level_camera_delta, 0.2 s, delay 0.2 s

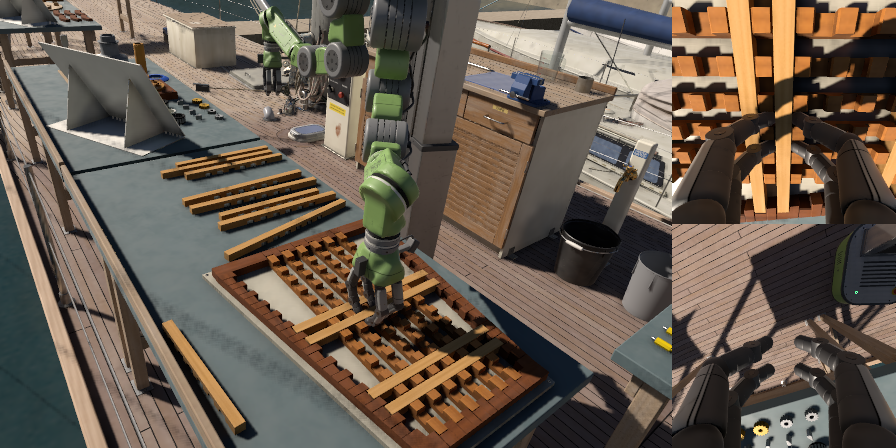R -206 547 1835, 0 100 0, 28 0 -96, 23, tips 18 -19 146, 18 19 146, -18 19 146, -18 -19 146. L 111 602 677, 0 100 0, 57 0 -82, 16, tips 19 15 146, 18 -16 146, -18 -16 146, -18 16 146. Base. Camera 633, 4 52 85, 100 -7 0

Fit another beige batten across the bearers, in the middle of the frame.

R500500499500500500499t500500501i500500500m500500500r500500500 L493478503500500500503t500502500i500498499m500499499r500501499 B500500500
